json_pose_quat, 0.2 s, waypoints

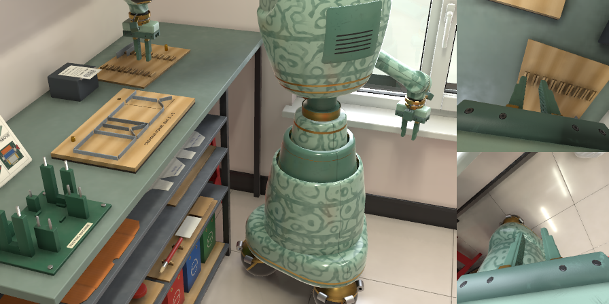R 3 -377 549, 1 1 -100, -87 -50 -1, 30. L 311 505 884, 0 0 -100, 65 76 0, 24. Base. Camera -1539 921 1652, 80 -31 -52, -37 -93 -2
{"right": {"position": [0.003, -0.377, 0.549], "rotation": [0.007, -0.866, 0.500, 0.000], "gripper": 0.030}, "left": {"position": [0.311, 0.505, 0.884], "rotation": [0.000, 0.346, 0.938, 0.000], "gripper": 0.024}, "base": [0.000, 0.000, 0.000]}

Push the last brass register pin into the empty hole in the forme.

{"left": {"position": [0.357, 0.474, 0.884], "rotation": [0.002, 0.346, 0.938, 0.000]}}
